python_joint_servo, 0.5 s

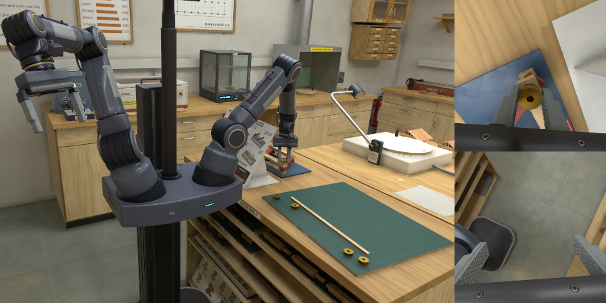R joints 25 -25 -7 95 2 89 -66, 254 -389 441, 35 20 -91, 50 -86 0, 110. L joints 86 25 -31 100 31 43 -163, -75 597 75, 1 0 -100, -50 -87 0, 29. Torso joints 587. Base. Camera 1160 -488 675, -80 50 -33, 51 86 4
right.servo_j([0.441, -0.437, -0.125, 1.650, 0.033, 1.554, -1.151])
right.gripper.move(0.110)
left.servo_j([1.503, 0.437, -0.549, 1.746, 0.539, 0.757, -2.845])
left.gripper.move(0.029)
torso.move(0.587)
base.move(0.000, 0.000, 0.000)

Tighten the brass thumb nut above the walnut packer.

left.servo_j([1.510, 0.434, -0.543, 1.749, 0.549, 0.755, -2.860])
left.gripper.move(0.044)
